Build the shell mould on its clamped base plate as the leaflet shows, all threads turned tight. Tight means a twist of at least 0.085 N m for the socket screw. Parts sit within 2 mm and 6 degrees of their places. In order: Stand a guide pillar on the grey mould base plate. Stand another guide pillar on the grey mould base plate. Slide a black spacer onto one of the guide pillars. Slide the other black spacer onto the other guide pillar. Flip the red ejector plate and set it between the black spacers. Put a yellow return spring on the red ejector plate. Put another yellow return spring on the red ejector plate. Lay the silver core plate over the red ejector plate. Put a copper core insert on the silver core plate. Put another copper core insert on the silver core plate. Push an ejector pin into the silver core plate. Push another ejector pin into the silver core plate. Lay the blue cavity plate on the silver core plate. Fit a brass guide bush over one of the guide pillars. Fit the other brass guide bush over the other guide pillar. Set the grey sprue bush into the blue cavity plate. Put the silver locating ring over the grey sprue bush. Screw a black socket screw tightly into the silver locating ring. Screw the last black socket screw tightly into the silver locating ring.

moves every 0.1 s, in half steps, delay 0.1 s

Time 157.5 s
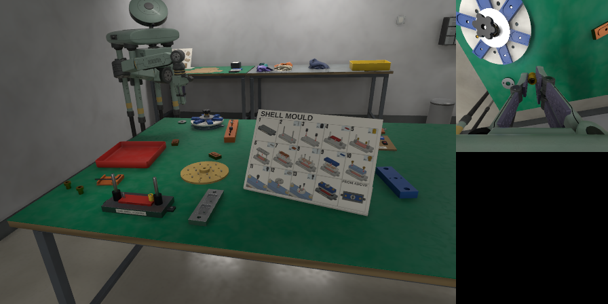C522 R430595683501600500452500412013e342548701

B493490504
B494492503
B496494503
B497496502
hold
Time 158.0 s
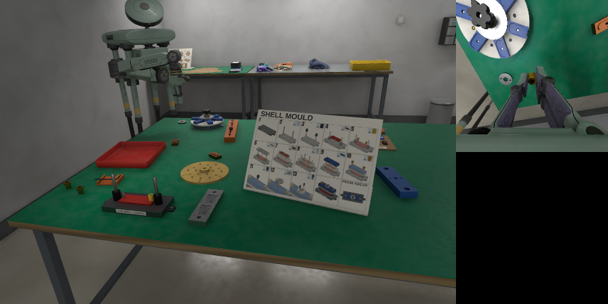C522 R425594684501600500454500411013e338548700

B500499500
B501498500
B501496501
B501495502
B501493502
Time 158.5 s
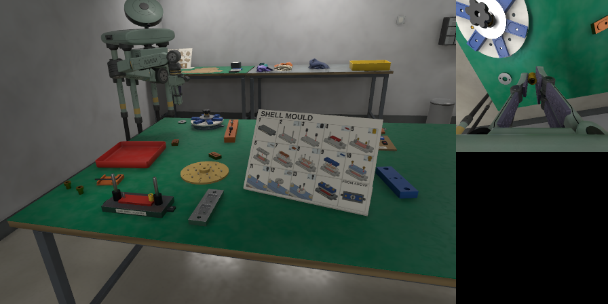C522 R425595683500600500454500411013e337548700

B502492502
B503490503
B503488504
B503487504
B504486505
